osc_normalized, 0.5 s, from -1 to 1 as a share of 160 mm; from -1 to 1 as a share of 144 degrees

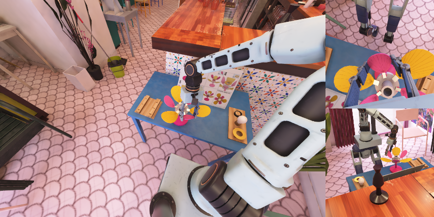R 336 137 188, -22 -14 -96, -55 83 0, 68. Base. Camera -13 161 732, 53 20 -83, 36 -93 0

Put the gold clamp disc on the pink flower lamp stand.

[0.000, -0.003, 0.061, 0.000, 0.000, 0.000, -0.11, 0.000, 0.000, 0.000]
